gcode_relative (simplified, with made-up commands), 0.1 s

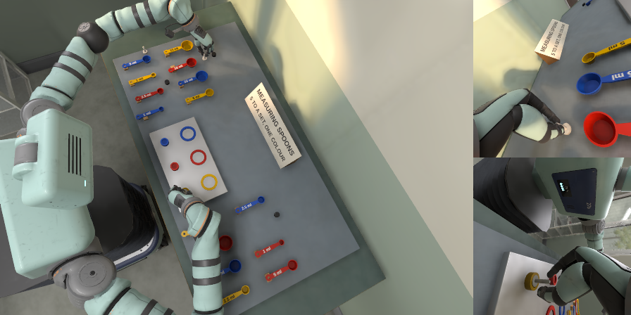R 442 -95 64, 31 39 -87, -72 69 6, 10, tips 13 23 105, 13 56 105, 5 37 60. L 711 374 43, 0 0 -100, -71 70 0, 0, tips 13 -31 104, 14 -45 105, 5 -37 60. Base. Camera 477 -267 898, 19 24 -95, 90 -42 8

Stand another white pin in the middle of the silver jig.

T1 G91 G1 X0.0 Y0.0 Z4.0 A0.0 B0.0 C0.0 S9.9
T1 M100 (middle) 0.0 0.5 1.4
T2 G91 G1 X0.0 Y0.0 Z4.9
